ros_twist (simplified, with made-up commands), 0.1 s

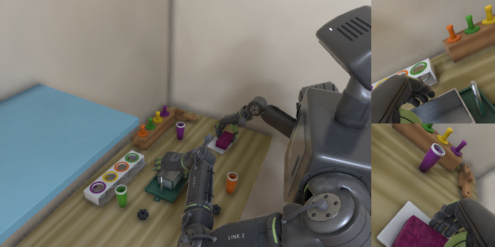R 307 -458 43, 0 0 -100, 97 -25 0, 55, tips 15 11 125, 21 82 126, 4 81 125, -12 81 122, -27 84 111. L 460 -171 54, 13 -26 -96, -98 13 -17, 84, tips 15 3 125, 21 -96 126, 4 -95 126, -13 -96 122, -28 -104 103. Base. Camera 218 567 817, 22 -79 -58, -95 -30 5

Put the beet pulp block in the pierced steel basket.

right_twist: {linear: {x: 0.000, y: 0.000, z: 0.000}, angular: {x: 0.00, y: 0.00, z: 0.00}}
right_gripper: {position: 0.047}
right_thumb: {thumb_x: 0.000, thumb_y: 0.011, thumb_z: 0.000}
right_index: {index_x: 0.000, index_y: -0.012, index_z: 0.000}
right_middle: {middle_x: 0.000, middle_y: 0.014, middle_z: -0.005}
right_ring: {ring_x: 0.000, ring_y: -0.014, ring_z: 0.000}
right_little: {little_x: 0.000, little_y: 0.000, little_z: 0.000}
left_twist: {linear: {x: 0.000, y: 0.000, z: 0.045}, angular: {x: 0.00, y: 0.00, z: 0.00}}
left_gripper: {position: 0.082}
left_thumb: {thumb_x: 0.000, thumb_y: 0.000, thumb_z: 0.000}
left_index: {index_x: 0.000, index_y: 0.000, index_z: 0.000}
left_middle: {middle_x: 0.000, middle_y: 0.000, middle_z: 0.000}
left_ring: {ring_x: 0.000, ring_y: 0.000, ring_z: 0.000}
left_little: {little_x: 0.000, little_y: 0.000, little_z: 0.000}
cmd_vel: {linear: {x: 0.000, y: 0.000}, angular: {z: 0.00}}
